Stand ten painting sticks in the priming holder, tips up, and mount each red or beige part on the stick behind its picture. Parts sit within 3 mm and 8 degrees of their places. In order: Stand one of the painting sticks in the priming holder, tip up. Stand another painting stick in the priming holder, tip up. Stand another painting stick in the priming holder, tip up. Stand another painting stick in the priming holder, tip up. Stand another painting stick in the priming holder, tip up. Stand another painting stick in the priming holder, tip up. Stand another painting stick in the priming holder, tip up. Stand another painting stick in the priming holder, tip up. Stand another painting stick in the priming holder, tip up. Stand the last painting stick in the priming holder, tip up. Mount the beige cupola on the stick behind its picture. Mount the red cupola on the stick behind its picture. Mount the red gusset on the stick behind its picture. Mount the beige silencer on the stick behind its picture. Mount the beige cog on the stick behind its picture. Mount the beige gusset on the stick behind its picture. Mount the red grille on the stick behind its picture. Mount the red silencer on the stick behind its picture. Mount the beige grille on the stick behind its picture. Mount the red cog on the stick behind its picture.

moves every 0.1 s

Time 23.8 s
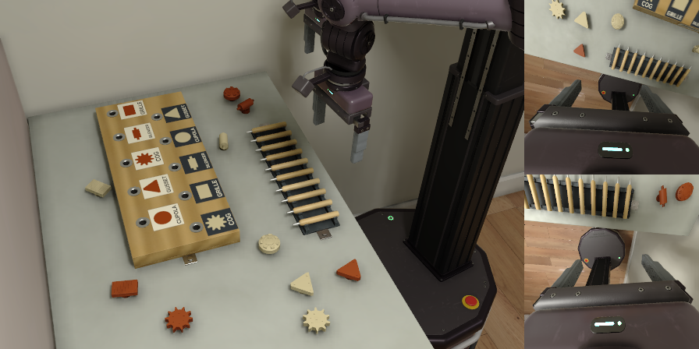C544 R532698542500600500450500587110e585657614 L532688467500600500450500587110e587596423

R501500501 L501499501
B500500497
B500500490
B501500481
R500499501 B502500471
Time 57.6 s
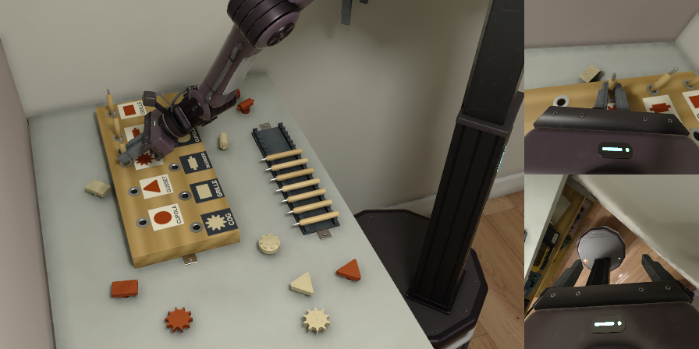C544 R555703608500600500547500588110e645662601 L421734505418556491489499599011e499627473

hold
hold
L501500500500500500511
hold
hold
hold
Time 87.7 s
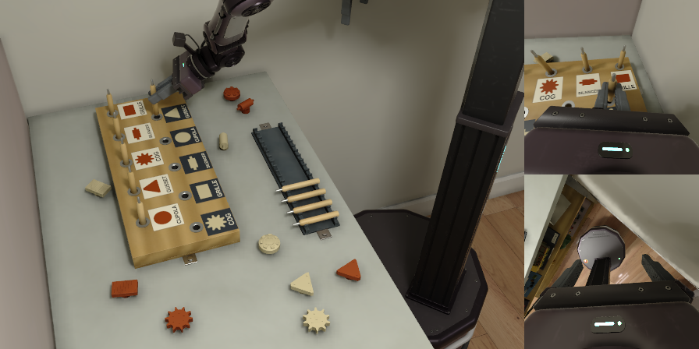C544 R555703608500600500547500588110e645662602 L433725546418557491489500599012e492625493

L501510500499501500500
L501511500
L501513500500500500500
L501514500
L501511500
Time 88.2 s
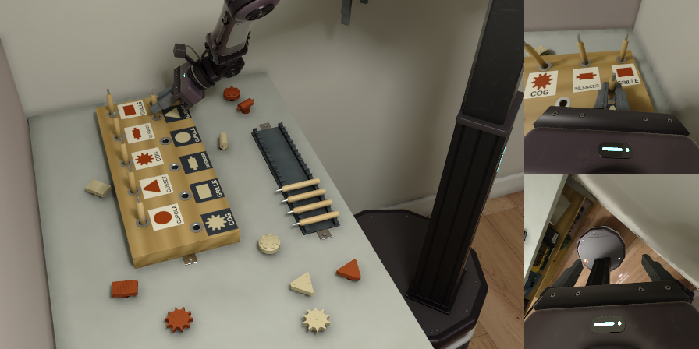C544 R555703608500600500547500588110e645662602 L433732546418557491489500599011e493629497

L501508500
hold
L501501500
hold
hold
L501501500500500499511
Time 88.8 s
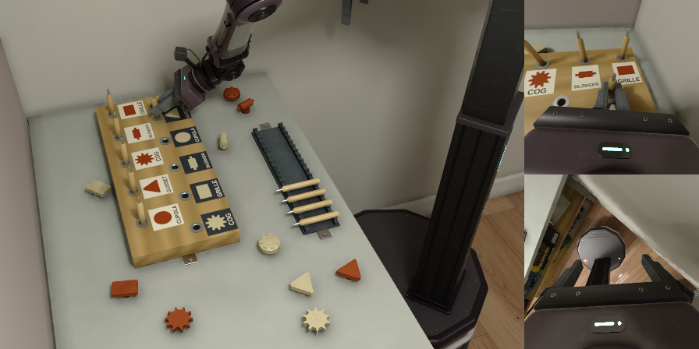C544 R555703608500600500547500588110e645662602 L433734546418557491489500599011e494631498

hold
hold
hold
hold
hold
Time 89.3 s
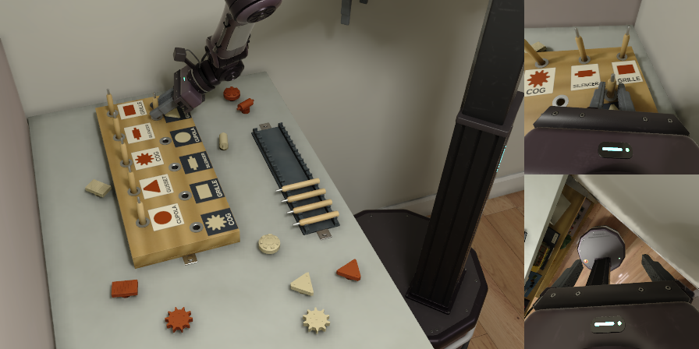C544 R555703608500600500547500588110e645662602 L433734546419557491489500599022e494631498

L506495500
L514491500
L522490495500499497500e497492487
L528494487501499491500
L531498481502498486500
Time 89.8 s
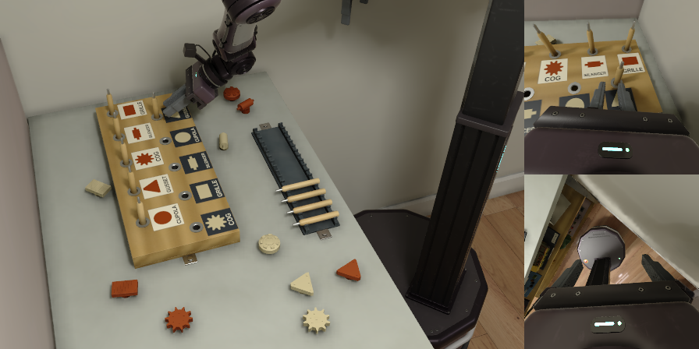C544 R555703608500600500547500588110e645662602 L443731543424565491488500599022e493628491

L533500478502497483500
L532500478502497482500e508495468
L533500478502497481500e508493472
L533500478503497481500e508492475
L533501478503497481500
